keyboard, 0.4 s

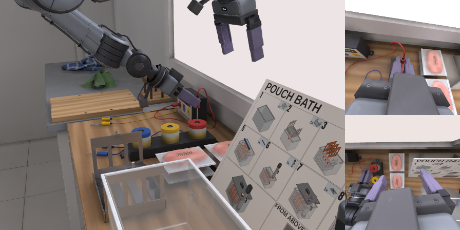R 157 146 809, 24 96 14, 50 0 -87, 94. L 58 330 1003, 76 61 19, 24 0 -97, 13. Base. Camera 1274, -1 35 94, 100 2 0

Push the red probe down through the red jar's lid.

L> a1 f8 x13
